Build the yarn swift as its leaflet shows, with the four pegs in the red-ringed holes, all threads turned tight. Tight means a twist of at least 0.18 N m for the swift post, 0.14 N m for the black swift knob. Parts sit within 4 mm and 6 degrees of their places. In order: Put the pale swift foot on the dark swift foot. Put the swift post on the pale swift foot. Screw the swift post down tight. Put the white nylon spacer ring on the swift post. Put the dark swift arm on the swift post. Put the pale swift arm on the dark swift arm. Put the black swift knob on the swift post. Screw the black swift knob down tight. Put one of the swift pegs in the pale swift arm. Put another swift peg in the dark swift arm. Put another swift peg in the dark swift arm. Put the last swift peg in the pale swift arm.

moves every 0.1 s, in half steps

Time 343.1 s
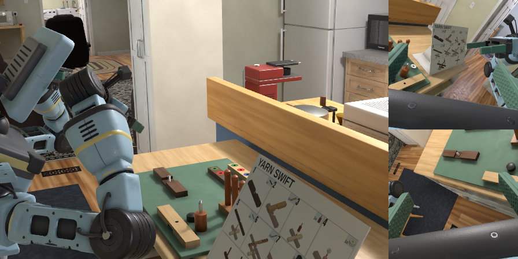C516 R455580560522550584580541455110e465613470 L419565612584507446451469419110e382626681

hold
L504508499504504502500
L513522498508512504493
L532548496513520508500
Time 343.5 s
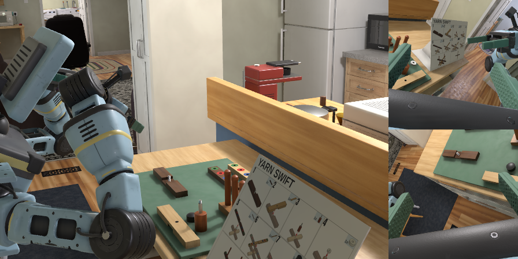C516 R455580560522550584580541455110e465613470 L421568611580511442446472421103e382628681

L552576493517526510489
L567596493517526510500
L576606491520526510490e500574473
L579608489520526507500e503560468
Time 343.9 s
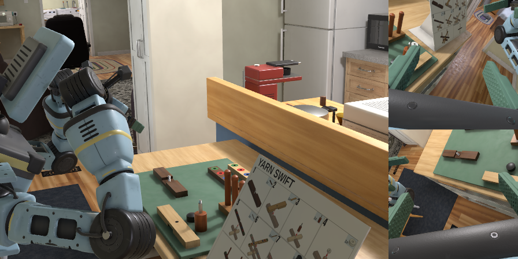C516 R455580560522550584580541455110e465613470 L437589609566526429433478429082e382643676

L581610485522524506490e505550469
L581610482521522504500
L580606480521522504489
L583608478522522503500
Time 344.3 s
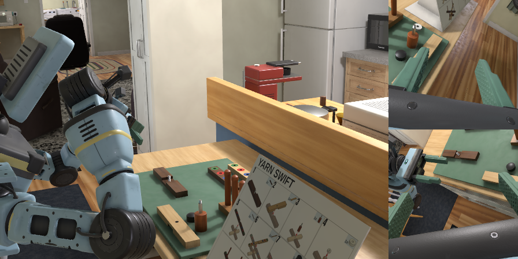C516 R455580560522550584580541455110e465613470 L455613605551540424421486440061e384652669

L583606474522522503490
L580602470523522500500
L579600466524520499500
L573598461524520499500
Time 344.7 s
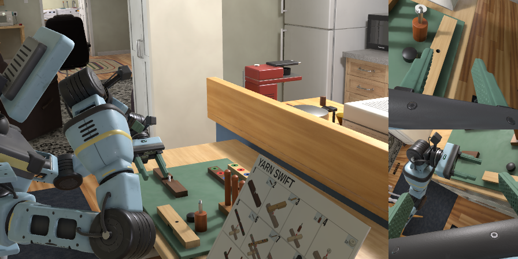C516 R455580560522550584580541455110e465613470 L472636598537553424412494453051e391652661

L563594461523520498500e541490447
L543578471520516497500e528496457
L521552484513510498500
L506528495
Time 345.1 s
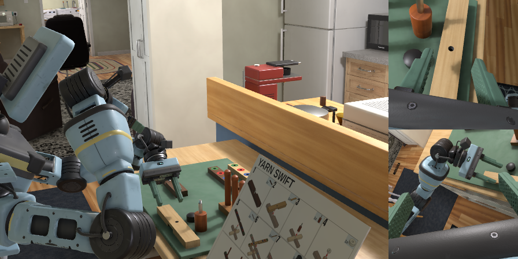C516 R455580560522550584580541455110e465612470 L480651592529561426407500463051e397651652

L500510500503500500500
hold
hold
L502502499
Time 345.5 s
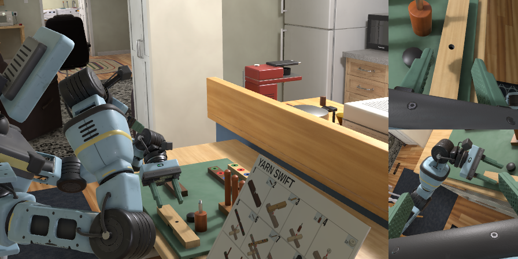C516 R455580560522550584580541455110e465613470 L480651592529562427407500462051e397651652

L505510496
L506522491
L504536492
L502546493
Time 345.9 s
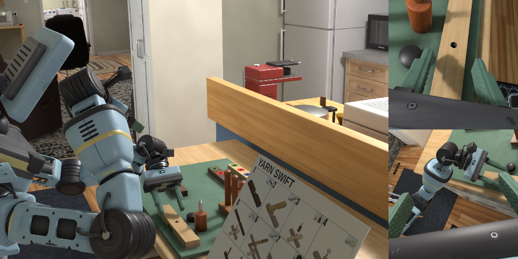C516 R455580560522550584580541455110e465613470 L481658590529562427407500462051e397653650

L502540496
L502528499
L500514500
hold
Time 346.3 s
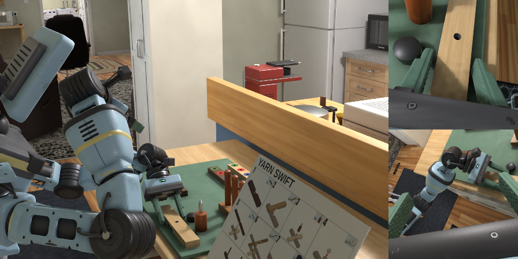C516 R455580560522550584580541455110e465613470 L481663590530562427407500462051e395656650

hold
L500500500500500500460
L500500500500500500460
L500500500500500500460
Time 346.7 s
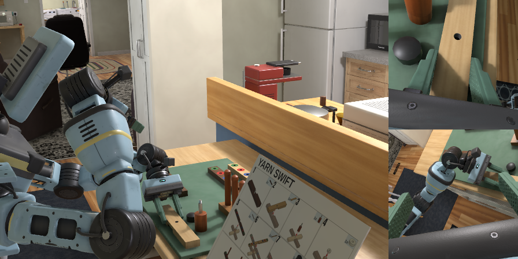C516 R455580560522550584580541455110e465613470 L481663590530562427407500462040e395656650

hold
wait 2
L500486500
L500466500500498500500
L498434504499490498500
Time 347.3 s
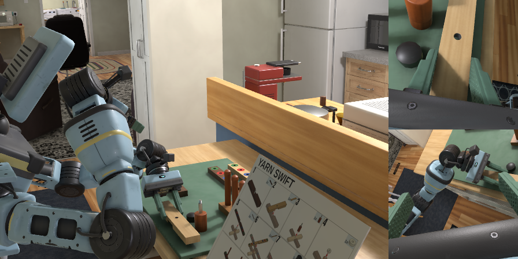C516 R455580560522550584580541455110e465613470 L481658590531562428408500461040e396654650

L492408513499482498500
L479398533500470500500e493478535
L468400551500458500500
L462424576497448500500
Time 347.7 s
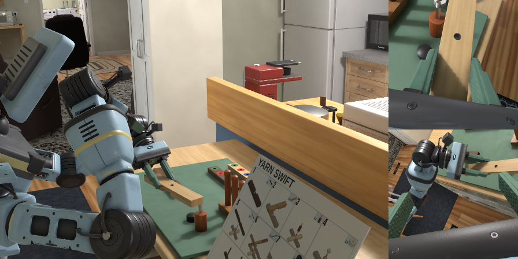C516 R455580560522550584580541455110e466613470 L476636599549562439422501438040e394649658

L460450594497440500500
L466480602497436500500
L474500606499436498500
L484520609500436500500
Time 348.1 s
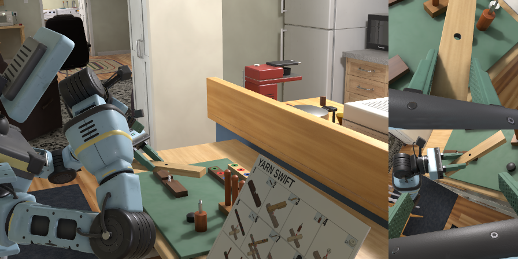C516 R455580560522550584580541455110e466613470 L469633622573561469460500408040e383651671

L493532608500434500500
L500544604500434500500
L506550598500436500500
L508562588500436500500
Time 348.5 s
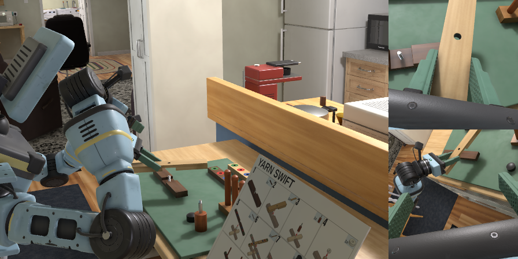C516 R455580560522550584580541455110e466613470 L469643645579561508510500400040e375655674

L509568573500440500500
L508556544500458500500e498506497
L504540519501474502500e499490508
L502522509e500490507
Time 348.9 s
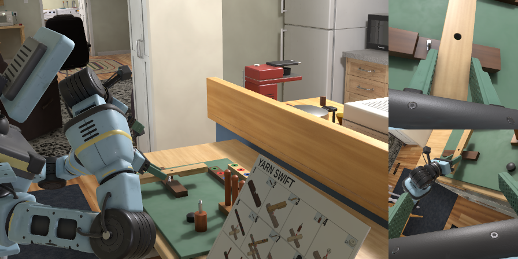C516 R455580560522550584580541455110e466613470 L471653653573561530538500407040e374657674

L501508502500498500500
hold
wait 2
L498502501e498494504
L496502505e496488511
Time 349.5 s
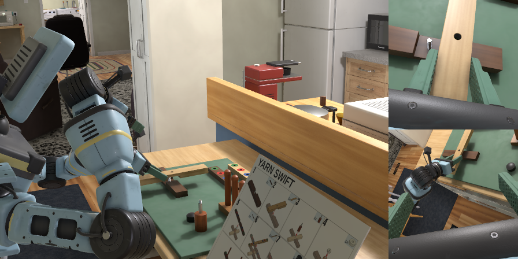C516 R455580560522550584580541455110e466613470 L471654653573561530538500407040e374657674

L496502508e494486515
L497504510e492488513
L496502511e493490510
L496504511
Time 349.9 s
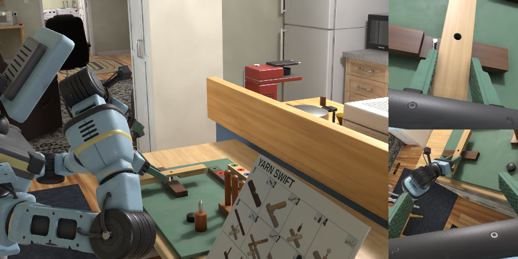C516 R455580560522550584580541455110e466613470 L470655655573561530538500407040e372654678

L496504511
L497504510500498500500
L497502510
L497502510
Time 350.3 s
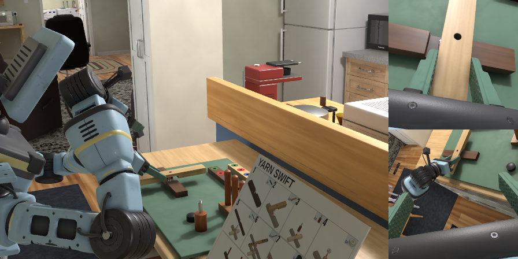C516 R455580560522550584580541455110e466613470 L469656658573561530539500408040e370655678

L496502511
L496504511
L496504511
L497502510
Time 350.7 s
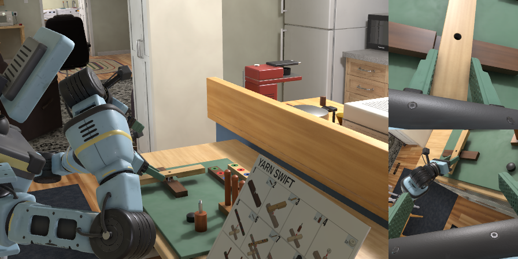C516 R455580560522550584580541455110e466613470 L468656660573561530538500408040e368655680

L496502508
L496504508
L498508507
L500510503
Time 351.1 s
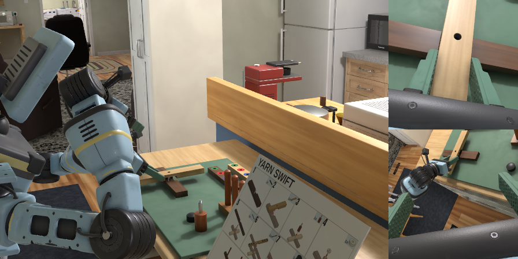C516 R455580560522550584580541455110e466613470 L468658662573561530538500408040e367655680

L500512500
L500510500
L500510500
L500510500
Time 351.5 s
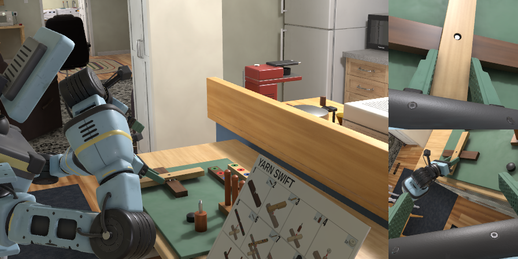C516 R455580560522550584580541455110e466613470 L468660662573561530539500408040e366656680

L499512498
L499512498
L500510500
L500512500
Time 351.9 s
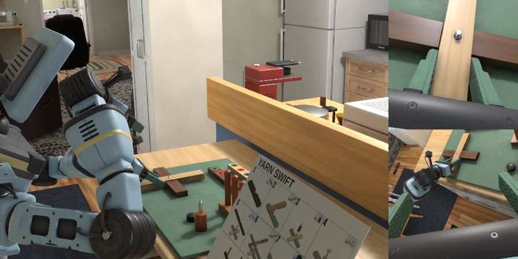C516 R455580560522550584580541455110e466613470 L468663662573561531539500408040e365657680

L500510500
L500510500
L499510498
hold
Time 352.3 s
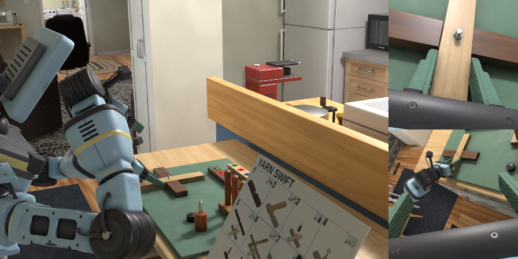C516 R455580560522550584580541455110e466613470 L468663662573561530539500408040e365658680

hold
L499504498
L500502500501500502514
L500500500
hold
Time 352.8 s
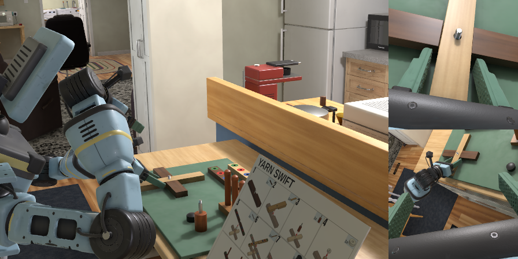C516 R455580560522550584580541455110e466613470 L468663662573561531539500408054e365658680

hold
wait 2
L496488498
L493474498
L493450498
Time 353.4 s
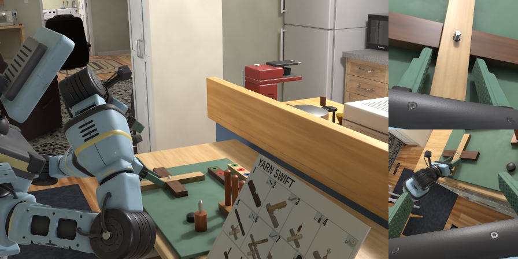C516 R455580560522550584580541455110e466613470 L467660661573561531539500408054e366657680

L496430498
L500408500
L500398500
L500400500
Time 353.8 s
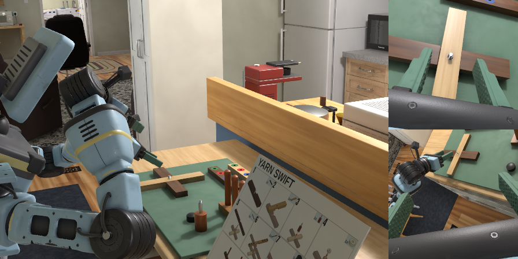C516 R455580560522550584580541455110e466613470 L466641661573561530538500408054e372648681

L500418500
L501440502e518456507
L501464502e507464510
L498484501e502480506
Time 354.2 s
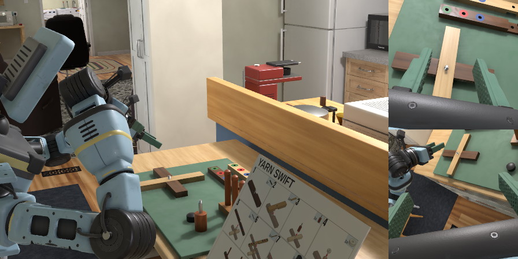C516 R455580560522550584580541455110e466613470 L466628661573561530538500408054e376639682

L500496500
hold
hold
hold
B501503496
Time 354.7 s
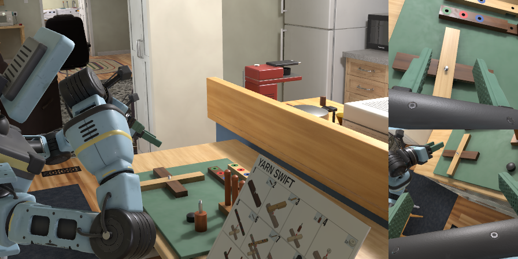C516 R455580560522550584580541455110e466613470 L466627661573561530538500408054e376638683

B504507490
B506512483
B509517476
B511522469
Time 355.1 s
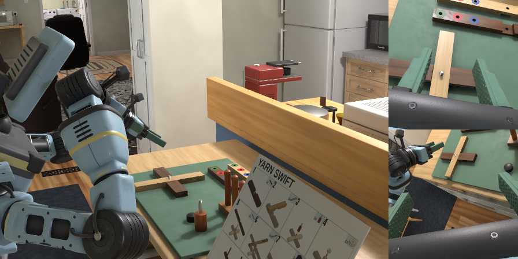C516 R455580559526549583577541451110e461613470 L472627660574561527534500406054e382638686

B513525464
B516528459
B517531456
B518533453
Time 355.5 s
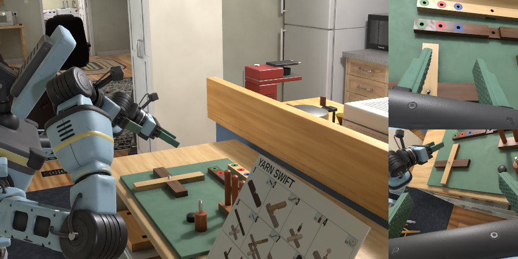C516 R456580560536549579571541442110e451613470 L484627658577562517522500402054e399638694

B519535450
B520535448
B520535448
B519535450
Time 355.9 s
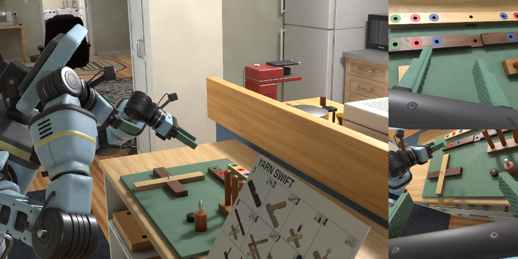C516 R456580560548550572561541432110e437613472 L500627652579562505506500400054e421638702

B518533452
B517531455
B516529459
B514525464
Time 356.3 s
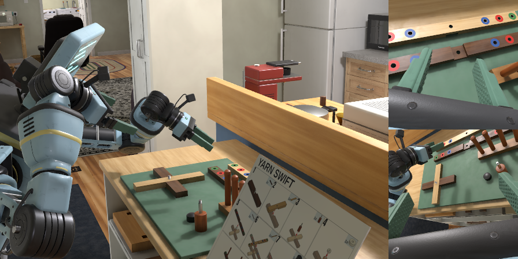C516 R457580560558550565551541424110e426613476 L513627646579562494492500400054e442638705

B511521469
B509518474
B506513481
B504508489
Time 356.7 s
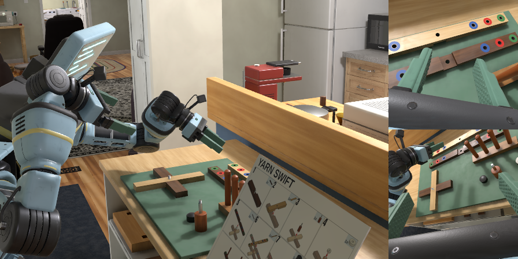C516 R457580560563550560544541420110e419613478 L520627641578562488484500401054e454638706

hold
hold
hold
hold
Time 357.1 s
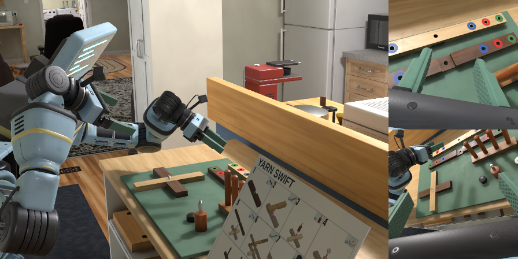C516 R457580560563550560544541420110e419613479 L520627640578561487484500401054e455638706

hold
hold
Le499478516
Le498454531
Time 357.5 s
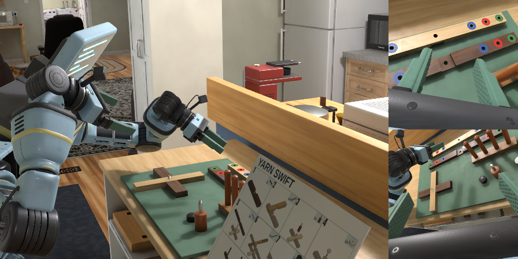C516 R457580560563550560544541420110e419613479 L520627640578561487484500401054e455636707

Le496446535
L498502501e495444531
Le495442526
L501502502e494442522
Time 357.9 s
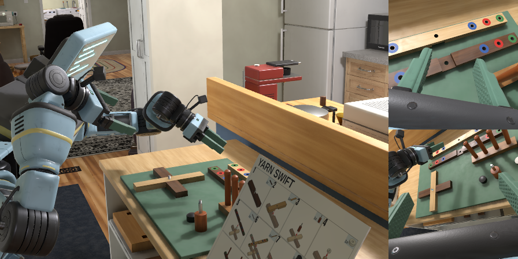C516 R457580560563550560544541420110e419613479 L520627640578561488484501401054e454624714

Le493444520
Le492444516
L498500501e491444512
Le490442510
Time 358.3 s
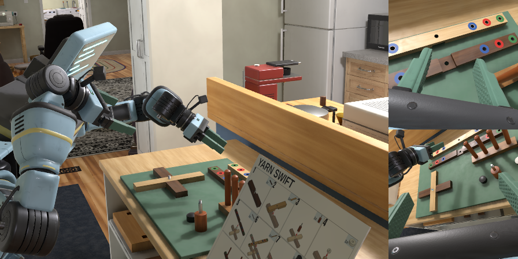C516 R457580560563550560544541420110e418613479 L520627640578561488484500401054e452612718

Le492444509
Le489450506
L500500503500500503500
Le497486500
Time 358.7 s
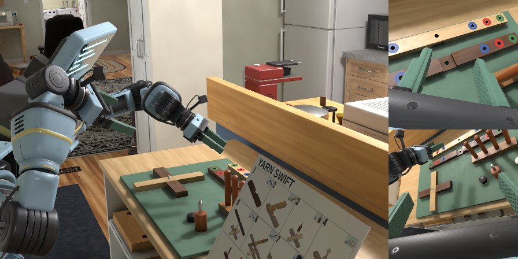C516 R457580560563550560544541420110e418613479 L520627640578561487484500401054e450602719

hold
hold
hold
L492506489500510500500
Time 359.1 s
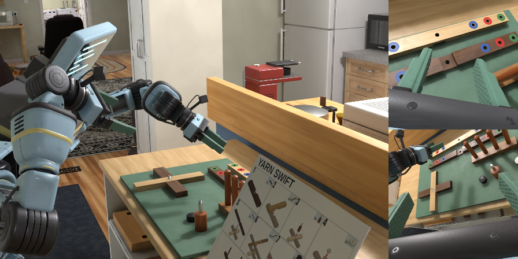C516 R457580560563550560544541420110e418613479 L520627640578562487484500401054e450601719

L481512472500518500500
L467520449501526502500
L452528426500534503500
L444534405500538503500e517510472
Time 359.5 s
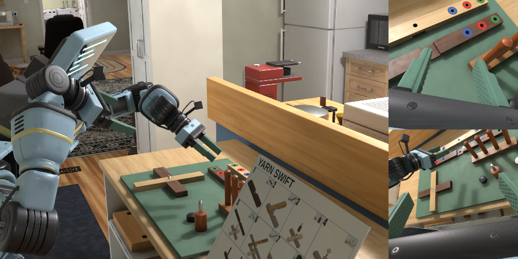C516 R457580560563550560544541420110e418613479 L513631630573563473465500406054e451604718

L443534393501540502500e525506459
L448532384502542503500e531510445
L456530381501542504500e532514439
L468526377500544503500e530508430
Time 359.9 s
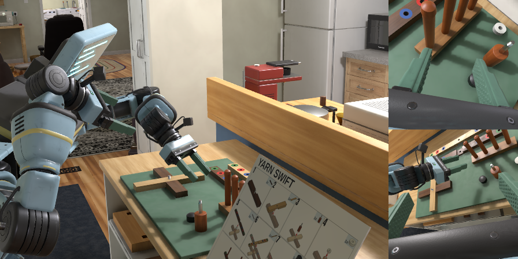C516 R457580560563550560544541420110e419613479 L502638605560564453438500421054e457606707

L482522379501546502500
L500522396501544502500
L512530419501540502500
L514528452500528500500
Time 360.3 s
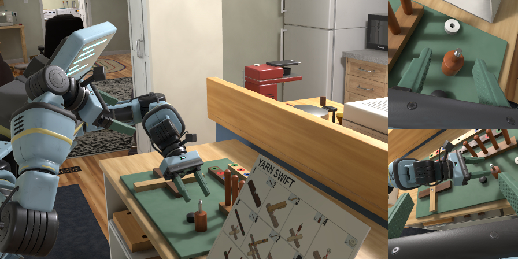C516 R457580560563550560544541420110e418613479 L501644582541566437416500446054e462609692

L508526481500516500500
L503516498
hold
hold
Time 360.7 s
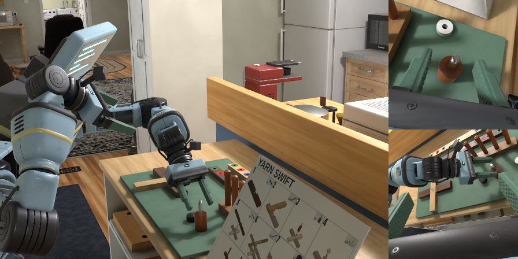C516 R457580560563550560544541420110e418613479 L502648579536566434412500452054e463611690

hold
L502514496
L503530490
L505550486
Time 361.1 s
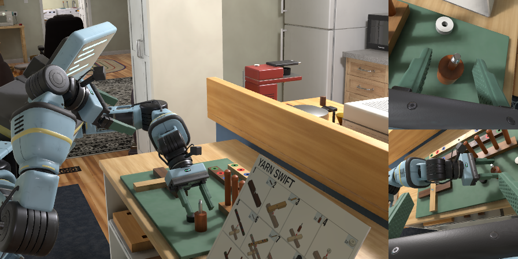C516 R457580560563550560544541420110e418613479 L502652578536566434412500452054e463613689

L506560485e504528482
L503552490
L500534497
L500516500
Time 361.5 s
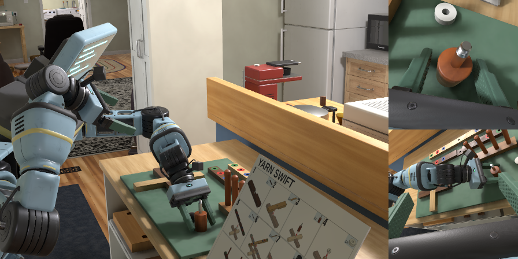C516 R457580560563550560544541420110e419613479 L503662576536566434412500452054e464619687

hold
hold
L500500500500502500460
L500500500500502500460
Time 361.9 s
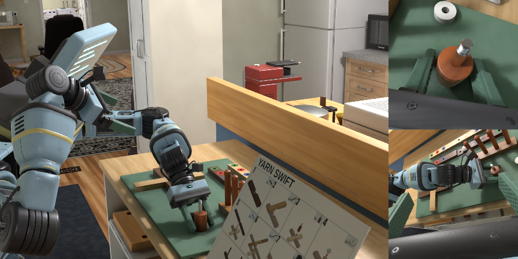C516 R457580560563550560544541420110e419613479 L503662576536566434412500452038e464619687

L501500502500500500460
L498500501500500500467
hold
hold
hold
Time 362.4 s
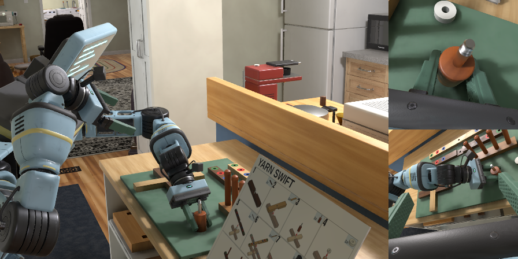C516 R457580560563550560544541420110e419613479 L503662576536566434412500452032e464619687

L500486500
L500470503
L492456523
L483448548500502500500
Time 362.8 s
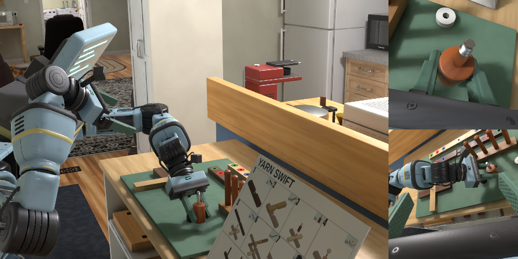C516 R457580560563550560544541420110e419613479 L501655580536566434412500453032e463616689

L470452577501504502500
L462464600501504502500e466472602
L460476614498504501500e453480615
L460484617498504501500
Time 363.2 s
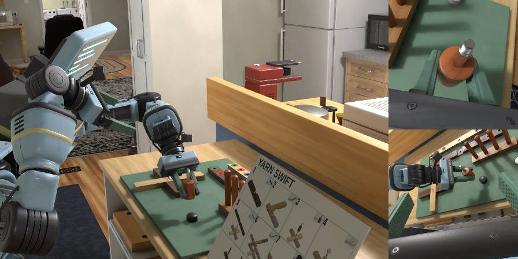C516 R457580560563549560544541420110e418613479 L494648602534566433411500455032e456611710

L460494617501504502500
L461498619501504502500
L462502620498504501500
L463508622498504501500e400508597
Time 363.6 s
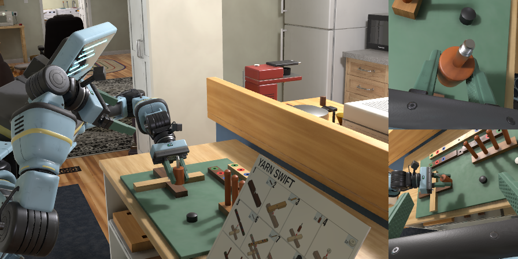C516 R457580560563549560544541420110e418613479 L486648628532566432410500457032e440613734

L464512619501504502500e394506586
L466514618501504502500e390512574
L468518608500504500500e396512558
L474520592500504500500
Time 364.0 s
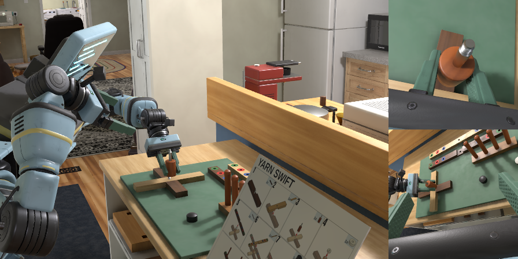C516 R457580560563550560544541420110e418613479 L478651653530566431408500460032e417615750

L483516565
L490514540501502502500
L497508520
L499502506
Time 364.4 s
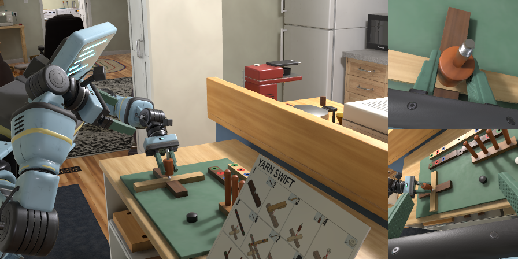C516 R457580560563550560544541420110e418613479 L477653660529566431408500461032e407616754

hold
L500500500
hold
L502502499
L503506498
L503508498
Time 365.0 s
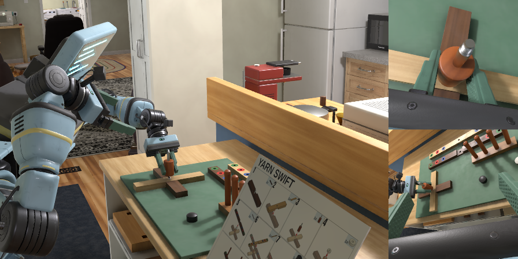C516 R457580560563550560544541420110e418613479 L477654660529566431408500461032e408616754

L500510500
L500510500
L500510500
L500508500
